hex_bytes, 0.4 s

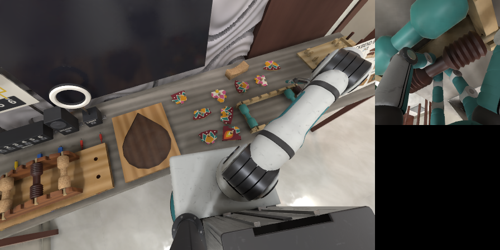R 672 808 573, 8 100 3, 93 -9 35, 20, tips 0 -18 146, 118 -38 124, 10 15 152, -10 15 152, -113 -37 129. Base. Camera 844, 0 90 43, 100 0 0

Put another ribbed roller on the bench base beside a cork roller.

80F7BB592800800800F7B800800800800800800800800800800800800800800800800800800
